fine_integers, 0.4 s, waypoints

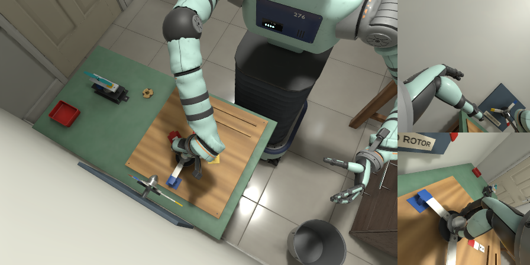R 566 -122 55, -1 0 -100, 4 -100 0, 20, tips 12 22 104, 20 55 105, 5 54 104. L 474 285 177, 48 -87 12, -86 -49 -12, 81, tips 13 10 103, 18 -89 104, 3 -89 105. Base. Camera 722 124 867, -27 -27 -92, -48 87 -11
56613,-12237,5503,-31371,-608,105,2005,1181,2181,10435,1969,5513,10505,468,5379,10434,47382,28516,17695,14335,-9702,17310,8060,1269,1026,10333,1783,-8897,10428,342,-8946,10526,0,0,0

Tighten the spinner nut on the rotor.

56722,-12130,5558,-31351,1540,16,503,1747,4241,9749,1828,4626,10234,443,4750,10152,47381,28443,17717,14336,-9715,17306,8060,1267,1024,10334,1784,-8896,10429,342,-8944,10527,8,11,-2
